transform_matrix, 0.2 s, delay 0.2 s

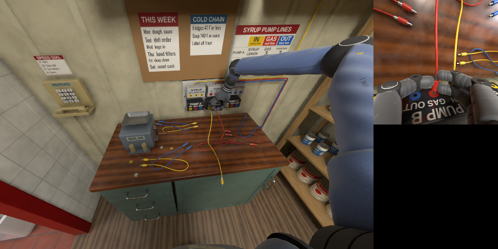R 940 -353 1034, 10 26 -96, -4 96 26, 5, tips 0 -15 158, 15 11 160, -15 14 160. Base. Camera 142 -18 1602, 75 -10 -65, -13 -99 0
matrix: -0.994 -0.040 0.103 0.940 -0.011 0.965 0.263 -0.353 -0.109 0.260 -0.959 1.034; gripper: 0.005; thumb: 0.000 -0.015 0.158; index: 0.015 0.011 0.160; middle: -0.015 0.014 0.160
base: 0.000 0.000 0.000

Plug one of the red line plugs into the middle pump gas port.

matrix: -0.994 -0.040 0.103 0.949 -0.011 0.965 0.262 -0.353 -0.110 0.259 -0.959 1.034; gripper: 0.000; thumb: 0.000 0.003 0.147; index: 0.015 -0.003 0.151; middle: -0.015 -0.002 0.152
